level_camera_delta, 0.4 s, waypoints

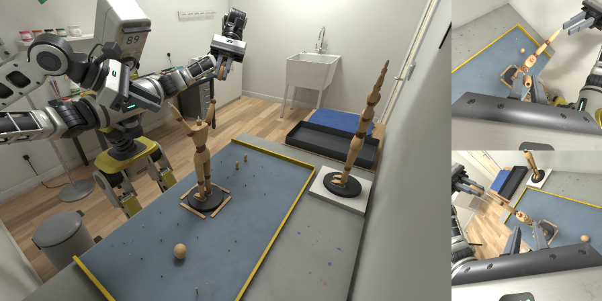R -180 199 519, 69 61 38, 21 34 -92, 25. L -19 186 724, -27 69 -67, -96 -23 14, 16. Base. Camera 643, -1 55 83, 100 2 0

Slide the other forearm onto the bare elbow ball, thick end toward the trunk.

L500499496501500500484 B500500500
